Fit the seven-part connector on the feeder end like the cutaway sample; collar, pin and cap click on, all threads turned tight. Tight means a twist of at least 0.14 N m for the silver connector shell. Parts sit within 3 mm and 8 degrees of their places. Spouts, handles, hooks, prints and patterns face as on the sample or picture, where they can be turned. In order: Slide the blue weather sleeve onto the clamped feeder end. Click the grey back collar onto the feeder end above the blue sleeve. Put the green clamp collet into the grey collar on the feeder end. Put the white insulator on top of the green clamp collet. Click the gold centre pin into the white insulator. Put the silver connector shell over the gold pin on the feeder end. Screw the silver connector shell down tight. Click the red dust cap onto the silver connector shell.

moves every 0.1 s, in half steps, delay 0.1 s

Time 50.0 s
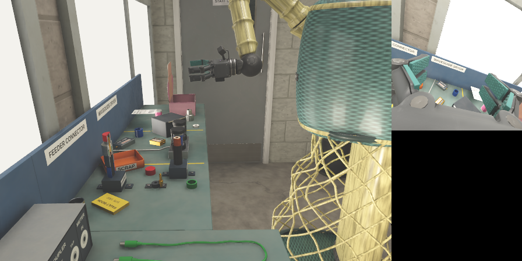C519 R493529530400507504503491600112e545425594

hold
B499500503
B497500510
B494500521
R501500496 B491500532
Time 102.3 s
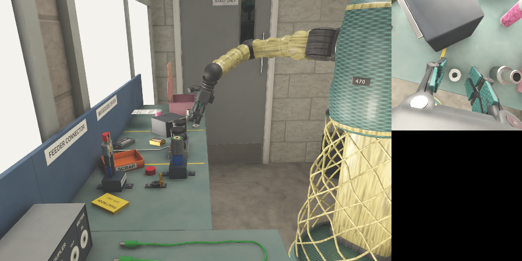C519 R494594586461592499499500600052e577522688

R493518499
hold
hold
hold
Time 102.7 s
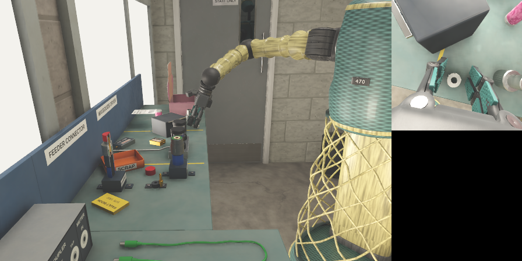C519 R493597586461592499499500600052e576522688

hold
hold
R501500499501500501475
hold
R501500499500500500500
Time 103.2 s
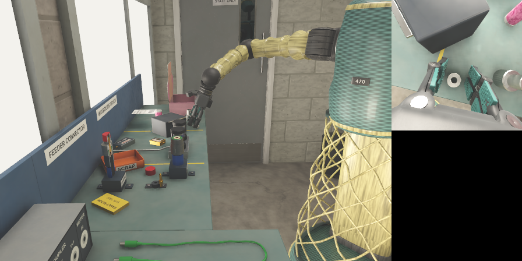C519 R493597586461592500499500600031e576522688

hold
hold
R500498500500500500494
R503492500
R507482498
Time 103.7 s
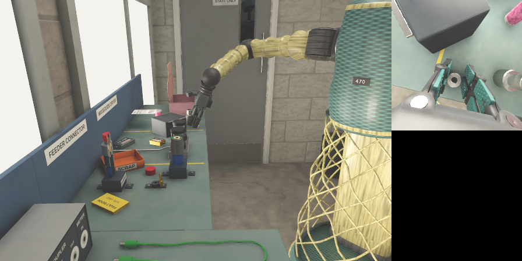C519 R493597586461592500499500600031e576522688

R514464491500498500500
R520442480500494500500
R523428462500492500500
R522424439500490500500
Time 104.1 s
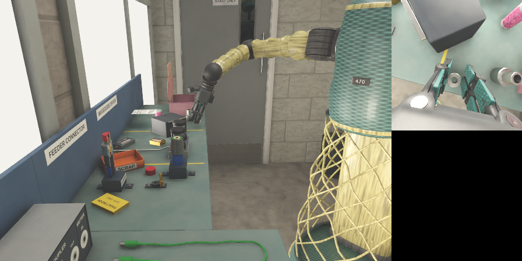C519 R496588584461592498496500600031e577523688

R514430421501488499500
R506438409501486499500
R500446401500484500500
R500454398500482500500
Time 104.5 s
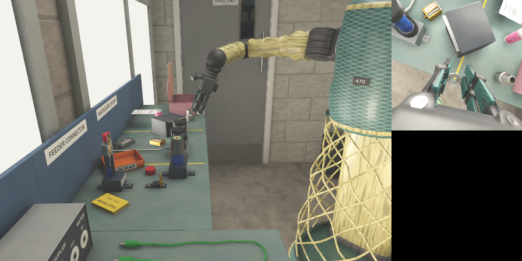C519 R499573566461592495486500599031e561519679

R497460395500482500500
R493464394500482500500
R491468393499482501500
R491472393499482501500
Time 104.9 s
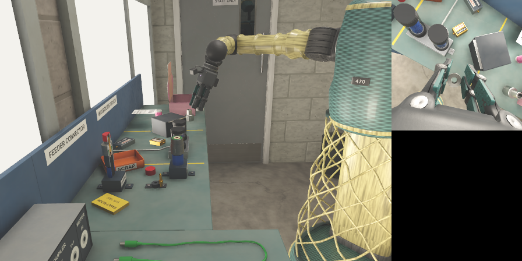C519 R498565543463592490473499596031e542510664

R490476392500482500500
R488478390500482500500
R488482390497482500500e440470414
R487484392497482500500e444478410
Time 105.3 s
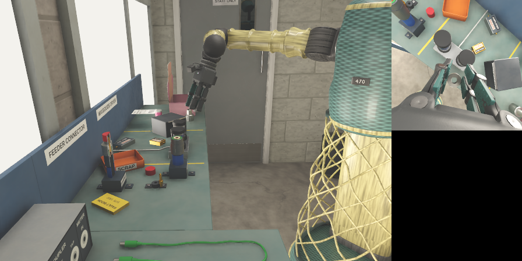C519 R495559519464592485461499592031e526502644

R484488392499482501500
R484490389499484501500
R483494390500486500500
R481498392500486500500
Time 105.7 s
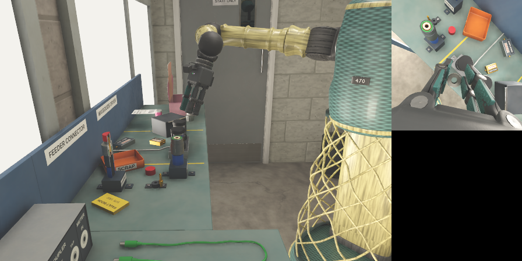C519 R491557495466592481449500586031e515496623

R480502399499488501500
R482506412499490501500
R485510427497492500500
R486514444499494501500
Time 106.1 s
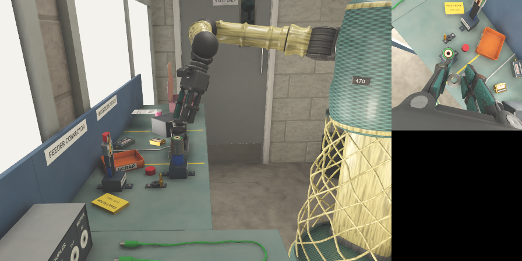C519 R487558474468592478442499581031e509493604

R488514462e491510465
R492512479
R495508490
hold
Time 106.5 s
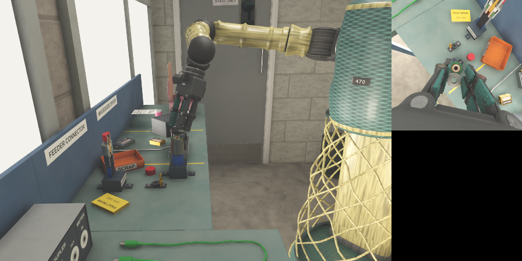C519 R485561466468592477440499580031e508495598

hold
hold
hold
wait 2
R494500495
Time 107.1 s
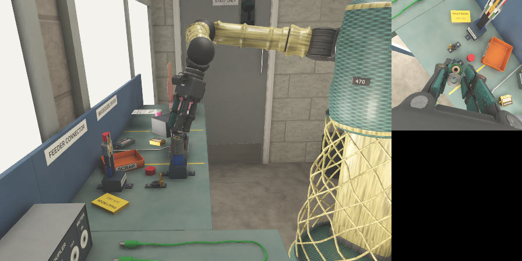C519 R484561466468592477441499580031e508495598

R487502488
R481506483
R478510483
R487512488
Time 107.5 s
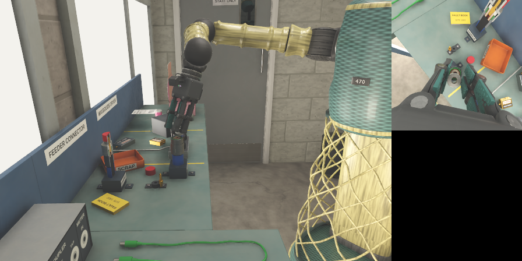C519 R481562464468592477441499580031e507495595

R494512495
R499512499
R501510501
hold
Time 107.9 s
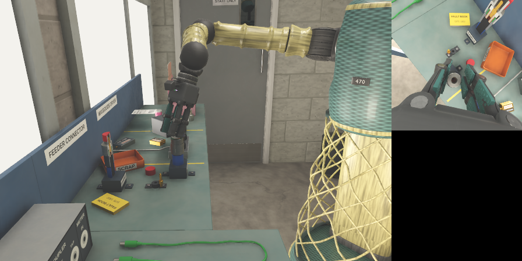C519 R479565462468592477441499580031e507496594

R503504500
hold
hold
R501504499499500499516
hold
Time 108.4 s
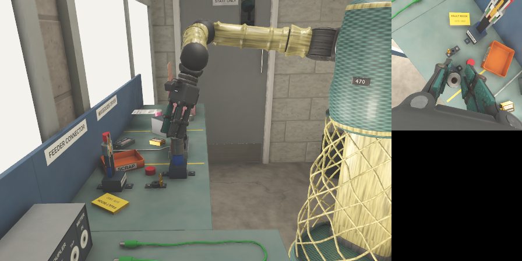C519 R480565462468592477440500580035e507496594

R500502500500500500500
hold
R504492501
R507484501
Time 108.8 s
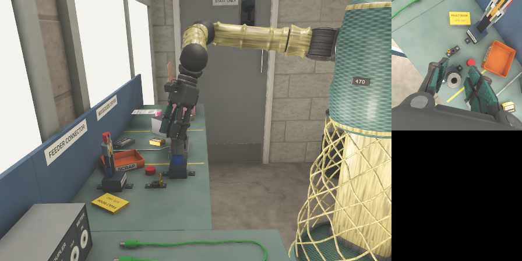C519 R480564463469592477440500580047e507496594

R504474496501498499500
R498466482504494496500
R487480464509490490500
R476510446515484484500
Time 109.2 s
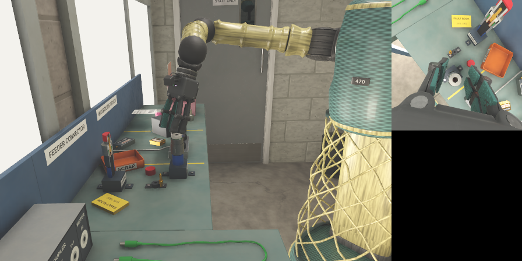C519 R479559459473594479437500578047e507493590

R473536443517480481500
R475552453519478479500e492524415
R481558467519480482500e494534422
R487564478519480485500
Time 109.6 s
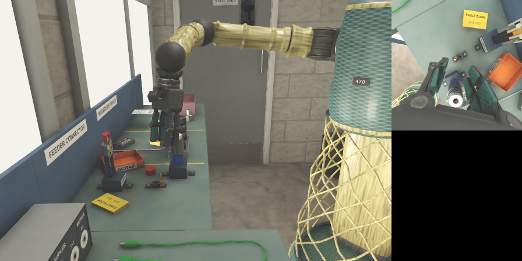C519 R473572448493599491424500565047e505498571

R492564485516482488500
R495558490514486491500
R498546496508492494500
R501530499504496498500
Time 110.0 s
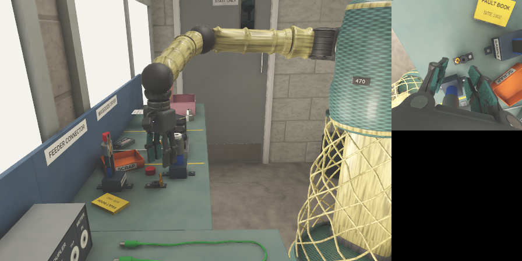C519 R472583446500600499419500558047e505503560

R501516501
R501504501500500500500
hold
R501498499
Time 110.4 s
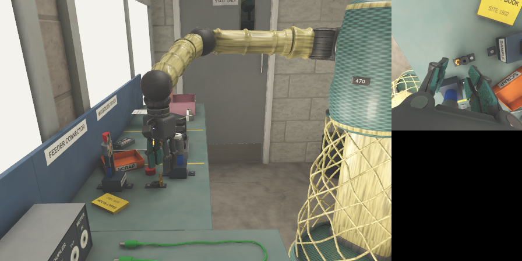C519 R472585447500600500419500558047e505504560

hold
hold
hold
R501508501500500500495
R503520500
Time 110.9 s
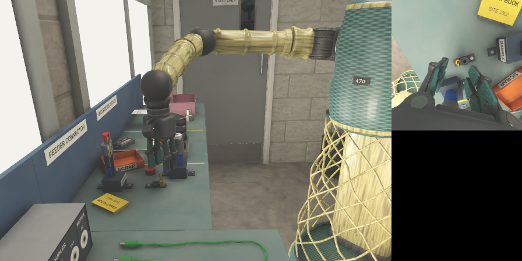C519 R472585446500600500419500558047e505505560

R501530499
R501534499
R503528500
R501520501
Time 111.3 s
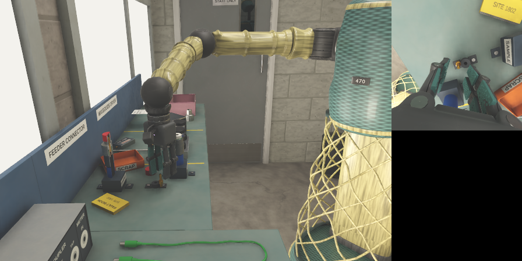C519 R472592447500600500419500558042e505507559

hold
R501502499
hold
hold
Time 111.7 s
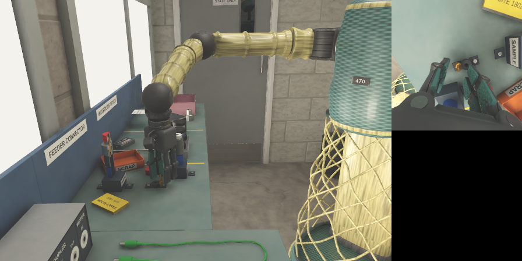C519 R472594447500600500419500558042e505508558

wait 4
R500498500500500500460
R500498500500500500460
R501498499500500500460
hold
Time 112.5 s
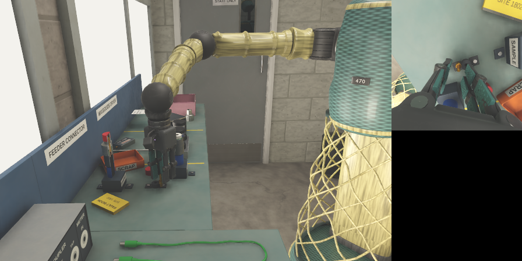C519 R472593447500600500419500558008e505508558

hold
R501500501
R501494501
R500486500
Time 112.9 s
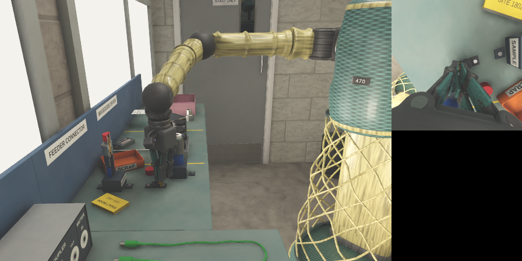C519 R472593447500600500419500558005e505508559

R501476499
R503468500
R503454503501502501500
R503434503500506500500
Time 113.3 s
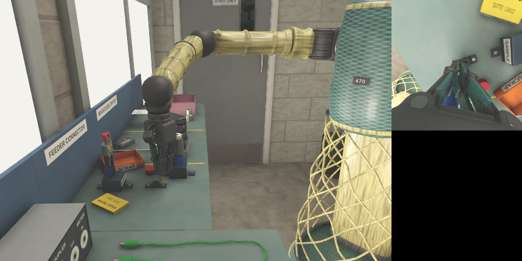C519 R472586447500600500419500558005e505504560

R507414507500512500500e501466520
R512404516501516499500e501462525
R521398524500518500500e502456534
R527400532500518500500
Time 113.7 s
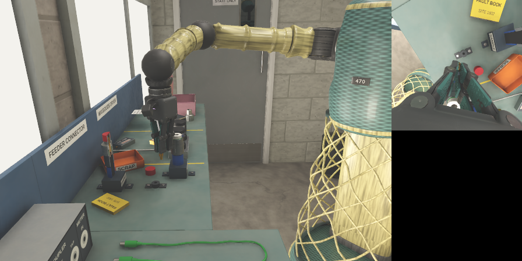C519 R475566450500600499426500567005e505495566

R537410546501518499500
R544420556501520499500
R547446561501518499500
R546476563501514499500
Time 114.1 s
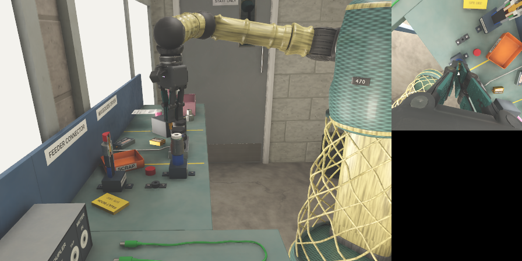C519 R484549461499600499436500577005e507487579

R537506552501510499500
R524530533501506499500e500516533
R512536516501504499500e498520514
R503526505e497516506
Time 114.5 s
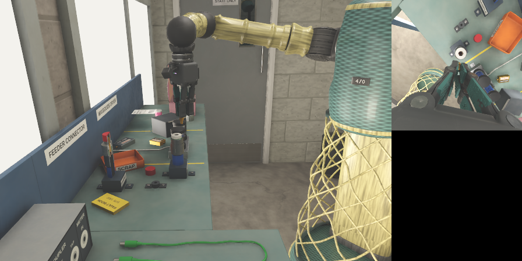C519 R489553469500600500440500580005e507489588

R501514501e499506501
hold
hold
hold
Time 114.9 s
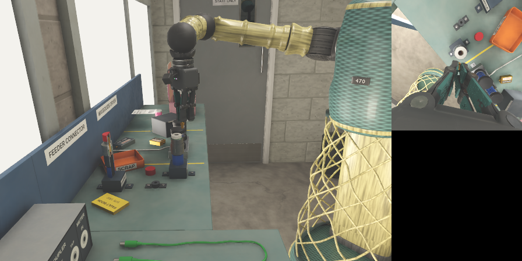C519 R489555470500600500440500580005e507490588

hold
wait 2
R493500493
R484502485
R481512483
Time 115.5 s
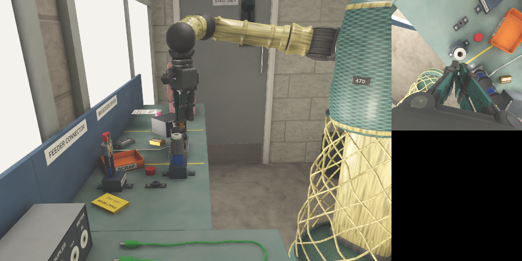C519 R488555468500600500440500580005e507490586

R481520483
R488522489
R497522497
R503520500
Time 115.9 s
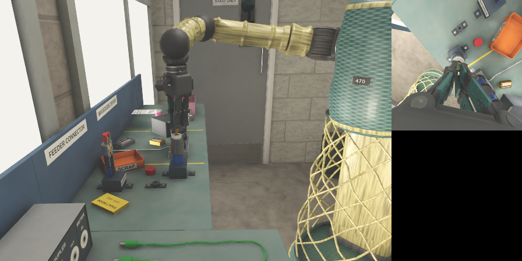C519 R485560466500600500440500580005e506492584

R503516500
R501512499
R500512500
hold
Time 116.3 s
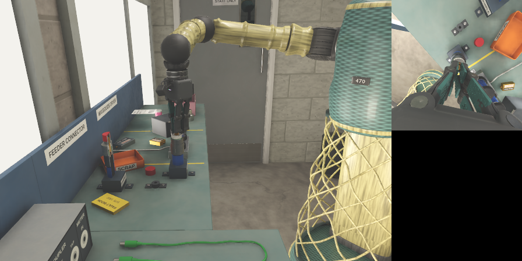C519 R485563466500600500440500580005e506493584

hold
hold
R501508499
R501516499
R500524500
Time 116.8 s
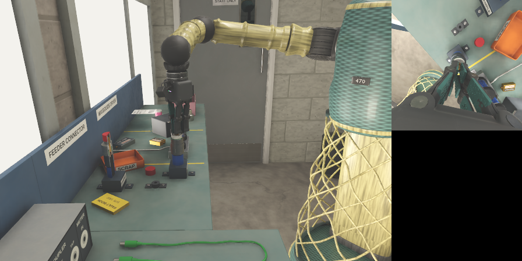C519 R485564466500600500440500580005e506493584

R500532500
R500540500
R499544499
R499544499
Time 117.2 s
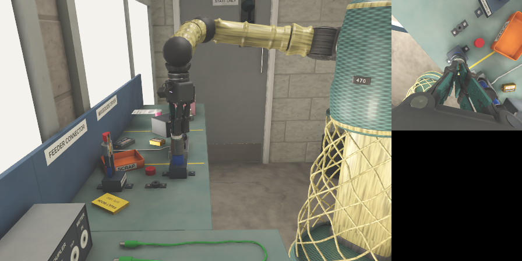C519 R485565466498600499441500580005e506493584

hold
hold
hold
R499534499
R500526500e498514496
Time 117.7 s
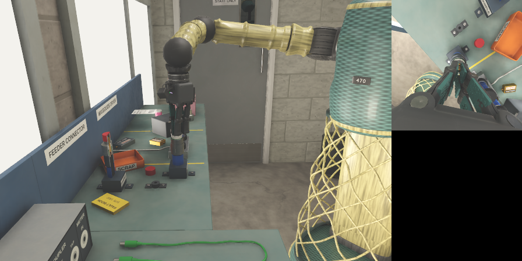C519 R485565466498600498441500580005e506493584

R500516500e498512496
R501504499
R501498499
R501494499
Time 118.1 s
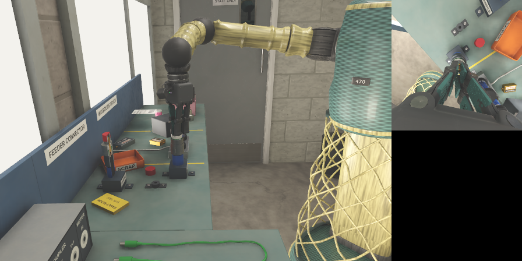C519 R485565466499600500440500580005e506494584

hold
hold
R501494499500500500540
R501494499500500500540
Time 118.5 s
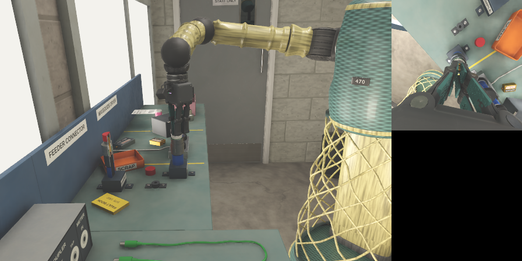C519 R485565466500600500440500580007e506494584

R501494499500500500540
R503500500500500500526
hold
hold
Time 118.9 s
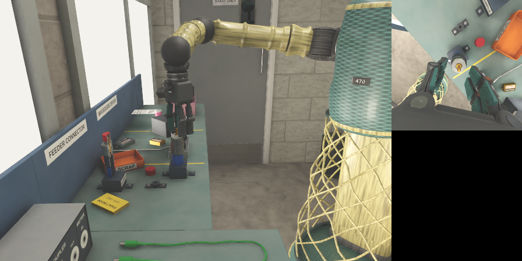C519 R485564466500600500440500580050e506494584

R500494500
R501482499
R502464507
R503448524501502501500
